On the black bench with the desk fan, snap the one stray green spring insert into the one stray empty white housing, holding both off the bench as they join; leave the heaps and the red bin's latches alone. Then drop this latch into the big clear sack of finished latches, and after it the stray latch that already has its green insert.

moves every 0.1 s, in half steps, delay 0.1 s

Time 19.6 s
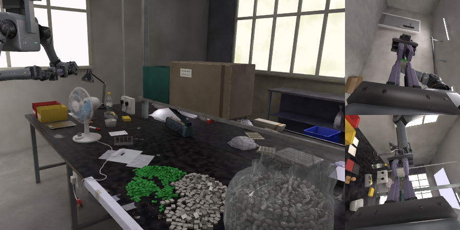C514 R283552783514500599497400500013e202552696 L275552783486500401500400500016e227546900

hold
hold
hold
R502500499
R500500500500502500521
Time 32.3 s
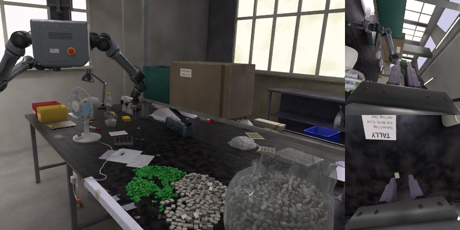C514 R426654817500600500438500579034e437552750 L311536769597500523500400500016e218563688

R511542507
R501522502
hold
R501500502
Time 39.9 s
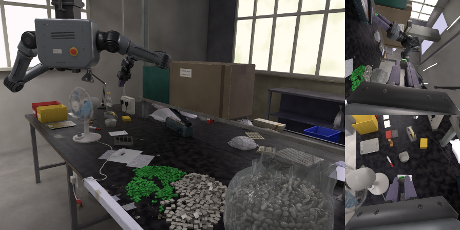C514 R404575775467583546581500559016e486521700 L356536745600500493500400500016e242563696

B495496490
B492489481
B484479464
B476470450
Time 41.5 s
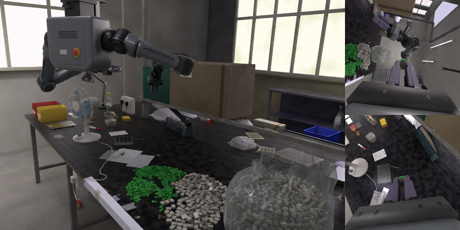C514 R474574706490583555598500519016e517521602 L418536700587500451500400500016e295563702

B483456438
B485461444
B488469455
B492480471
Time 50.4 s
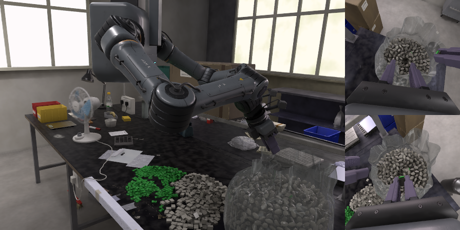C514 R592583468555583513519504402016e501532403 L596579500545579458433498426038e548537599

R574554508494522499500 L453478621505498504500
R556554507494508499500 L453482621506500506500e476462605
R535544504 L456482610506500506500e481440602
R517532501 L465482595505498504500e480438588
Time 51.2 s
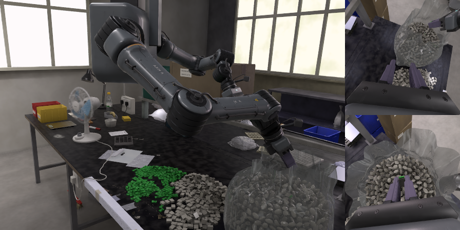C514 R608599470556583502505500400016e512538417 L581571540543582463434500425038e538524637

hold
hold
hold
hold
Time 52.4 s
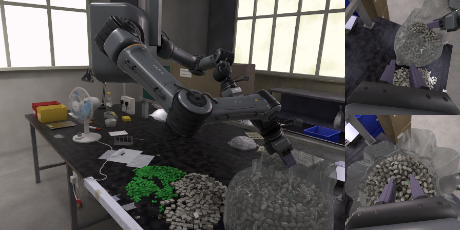C514 R608598471556583502504500400038e512538417 L581571540542583463434500425038e538524637

R497468511
R490440518
R456428516500500493500
R415430508500500486500
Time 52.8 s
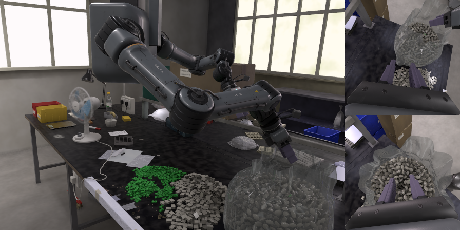C514 R606589473557582502504500400038e513537417 L581571540542582463434500425038e538524637

R391440492500500488500
R391446481
R407456480500500504500e485460460
R428466483500500512500e511438469
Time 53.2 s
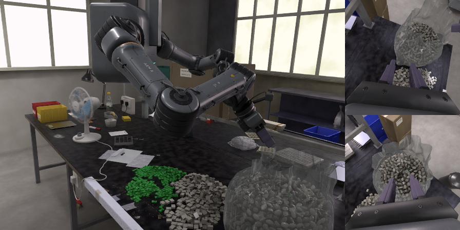C514 R583576471563578503504500400038e504536407 L581571540542583463434500425038e537524637

R452476487499500513500e522436479
R468486494499500510500e519444486
R483494496500500507500e511464491
hold
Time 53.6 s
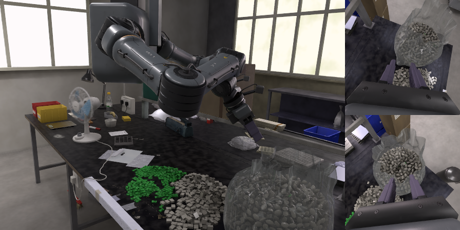C514 R574571469557582502504500400038e506523401 L581571540542583463434500425038e537524637

R500500500
hold
hold
hold
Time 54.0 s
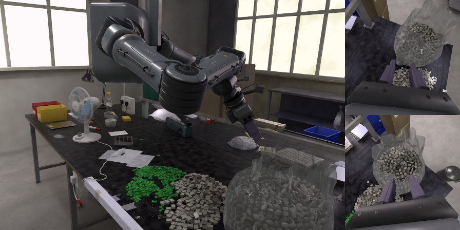C514 R573571469556583502504500400038e507521401 L581571540542583463434500425038e538524637

hold
hold
hold
hold
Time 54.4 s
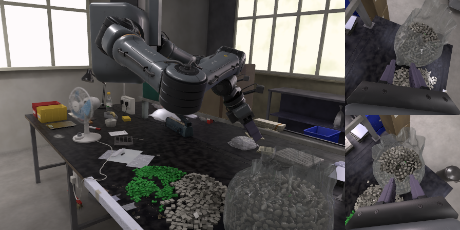C514 R573571469556583502504500400038e507521401 L581571540542583463434500425038e538524637

done
